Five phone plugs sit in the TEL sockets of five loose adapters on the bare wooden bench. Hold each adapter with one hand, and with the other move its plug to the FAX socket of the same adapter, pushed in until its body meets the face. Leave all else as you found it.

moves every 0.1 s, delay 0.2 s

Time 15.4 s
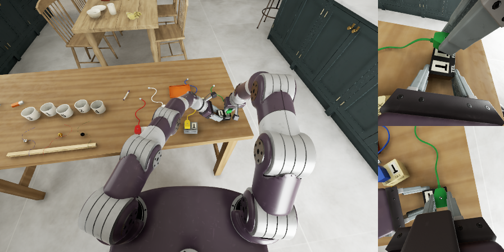C556 R555676395496593537600500510029e553573324 L544689394574566507509500400054e480617333

R499505499
R499507499
R500510499
R500513499
R500515499
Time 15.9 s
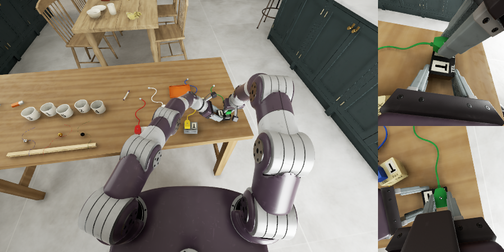C556 R555678395496593537600500510029e553575325 L544689395574566507509500400054e480617333

R500511499
hold
R500504499
R500501499500500500500
hold
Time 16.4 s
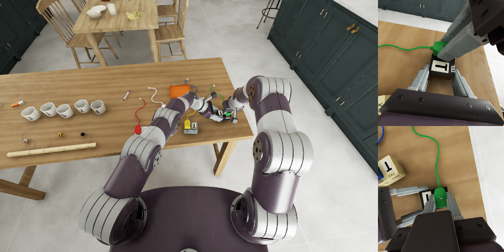C556 R555681396496593538600500510029e553577326 L544689395574566507510500400054e480618333

hold
R500501499500500500516 L499500498500500500522
hold
hold
hold
